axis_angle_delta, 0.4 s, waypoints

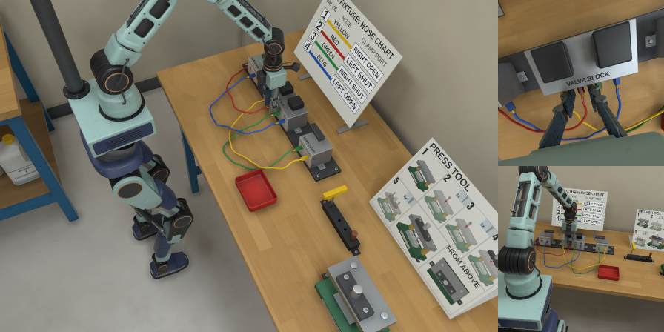R 518 -142 69, 0 -1 -100, -8 -100 1, 30. Camera -121 -1124 1319, 29 51 -81, 88 -48 1

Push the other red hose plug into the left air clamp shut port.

position: -0.5 0.5 6.6; rotation: 0.32 0.48 0.81 0.7
